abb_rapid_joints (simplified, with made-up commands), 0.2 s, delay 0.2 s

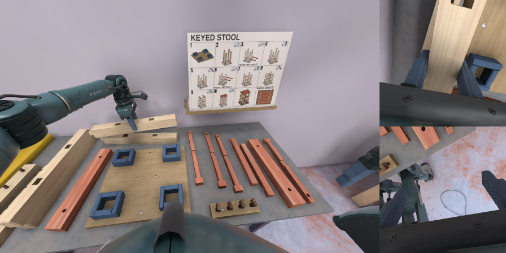R joints 47 135 -46 136 117 -77 23, 200 -431 255, -1 0 -100, -24 -97 0, 110. L joints 90 22 -99 47 -79 84 -64, 619 207 135, -3 -8 -100, -100 -4 3, 39. Torso joints 298. Base. Head -6 41. Camera 114 -9 535, 76 -8 -65, -11 -99 0
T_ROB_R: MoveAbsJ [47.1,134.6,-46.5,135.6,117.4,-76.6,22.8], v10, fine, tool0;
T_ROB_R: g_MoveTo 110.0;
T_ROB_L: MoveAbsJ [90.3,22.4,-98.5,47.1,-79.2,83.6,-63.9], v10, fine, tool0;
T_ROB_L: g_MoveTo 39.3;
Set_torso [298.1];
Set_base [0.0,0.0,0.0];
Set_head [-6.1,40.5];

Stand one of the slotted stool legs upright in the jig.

T_ROB_R: MoveAbsJ [47.1,134.6,-46.9,135.8,117.1,-76.3,22.8], v10, fine, tool0;
T_ROB_L: MoveAbsJ [90.3,33.0,-95.7,58.6,-69.0,86.7,-44.2], v300, fine, tool0;
T_ROB_L: g_MoveTo 0.3;
Set_torso [299.7];
Set_base [0.0,0.1,0.0];
